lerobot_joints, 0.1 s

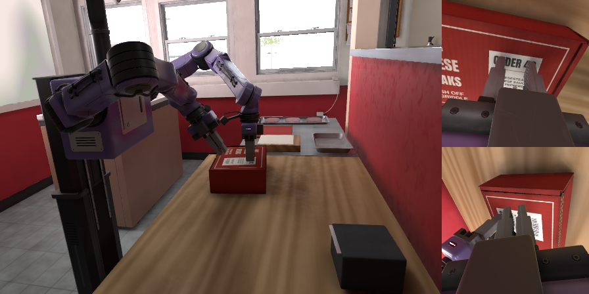R joints 115 29 70 129 42 90 -13, 434 -39 970, 54 1 -84, -84 -1 -54, 9. L joints 118 12 51 86 -35 -75 78, 522 38 923, 0 0 -100, 1 -100 0, 30. Torso joints 731. Base. Camera 603 -975 1264, -17 94 -29, 99 16 -6
{"right_j1.pos": 114.9, "right_j2.pos": 28.6, "right_j3.pos": 69.8, "right_j4.pos": 129.1, "right_j5.pos": 42.2, "right_j6.pos": 90.1, "right_j7.pos": -12.9, "right_grip.pos": 9, "left_j1.pos": 118.3, "left_j2.pos": 11.6, "left_j3.pos": 51.2, "left_j4.pos": 86.3, "left_j5.pos": -35.5, "left_j6.pos": -74.7, "left_j7.pos": 78.4, "left_grip.pos": 32, "t1.pos": 731.2, "forward.pos": 0.0, "left.pos": 0.0, "turn_left.pos": 0.0}

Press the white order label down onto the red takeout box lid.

{"right_j1.pos": 118.1, "right_j2.pos": 42.5, "right_j3.pos": 68.0, "right_j4.pos": 130.3, "right_j5.pos": 48.3, "right_j6.pos": 86.6, "right_j7.pos": -25.0, "right_grip.pos": 10, "left_j1.pos": 122.1, "left_j2.pos": 13.7, "left_j3.pos": 50.7, "left_j4.pos": 95.4, "left_j5.pos": -37.3, "left_j6.pos": -71.5, "left_j7.pos": 82.3, "left_grip.pos": 32, "t1.pos": 731.8, "forward.pos": 0.0, "left.pos": 0.0, "turn_left.pos": 0.0}
